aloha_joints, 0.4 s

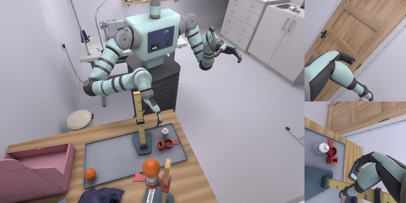R joints 31 58 -19 124 72 -109 46, 473 -310 181, 10 -43 -90, 91 40 -8, 75, tips 12 -4 104, 18 83 105, 4 83 105. L joints 35 16 -14 136 27 -87 136, 498 85 396, 61 -79 -5, -79 -61 -1, 81, tips 13 10 103, 18 -89 104, 3 -89 105. Torso joints 288. Base. Camera 870 -519 760, -61 35 -71, 51 86 -3
[0.615, 0.282, -0.242, 2.368, 0.463, -1.511, 2.367, 1.00, 0.013, 0.010, 0.103, 0.018, -0.089, 0.104, 0.003, -0.089, 0.105, 0.547, 1.008, -0.328, 2.156, 1.265, -1.908, 0.806, 0.93, 0.012, -0.004, 0.104, 0.018, 0.083, 0.105, 0.004, 0.083, 0.105, 0.288, 0.000, 0.000, 0.000]

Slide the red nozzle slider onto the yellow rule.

[0.616, 0.283, -0.241, 2.370, 0.465, -1.513, 2.367, 1.00, 0.013, 0.010, 0.103, 0.018, -0.089, 0.104, 0.003, -0.089, 0.105, 0.728, 0.774, -0.567, 1.902, 1.129, -2.257, 1.321, 0.93, 0.012, -0.004, 0.105, 0.018, 0.083, 0.105, 0.004, 0.083, 0.105, 0.288, 0.000, 0.000, 0.000]
